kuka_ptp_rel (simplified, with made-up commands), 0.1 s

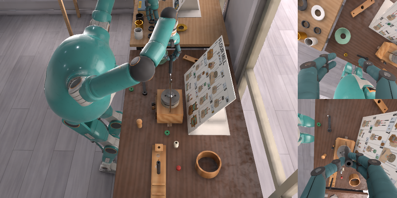R joints 141 43 -85 89 -59 92 -120, 440 9 349, 6 0 -100, 96 28 5, 4, tips 0 -12 144, 12 9 146, -12 10 146. L joints 7 122 43 114 -51 98 -18, 342 315 345, 0 -1 -100, 45 -89 1, 54, tips 0 36 145, 12 -35 146, -12 -35 147. Torso joints 430. Base. Camera 413 -934 1221, -6 62 -79, 100 5 -3

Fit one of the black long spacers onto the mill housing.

R: PTP_REL {A1 -0.13, A2 -0.38, A3 -0.17, A4 -0.13, A5 -0.24, A6 0.03, A7 -0.06}
R: GRIP(0.0)
L: GRIP(54.2)
